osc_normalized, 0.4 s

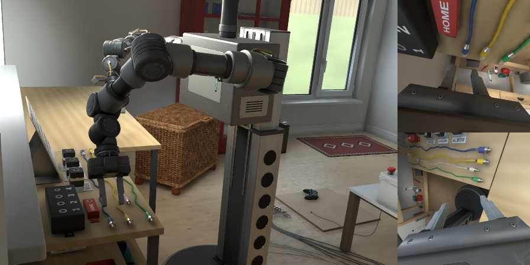R 324 -340 150, 12 55 -82, 28 -81 -51, 75. L 560 251 72, 11 64 -76, -99 17 0, 35. Base. Camera 950 1274 601, -51 -81 -29, -85 52 7

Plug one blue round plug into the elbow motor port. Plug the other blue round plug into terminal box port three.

[0.091, 0.333, -0.042, 0.057, -0.124, 0.422, -0.16, 0.000, 0.000, 0.000, 0.000, 0.000, 0.000, 0.36, 0.000, 0.000, 0.000]
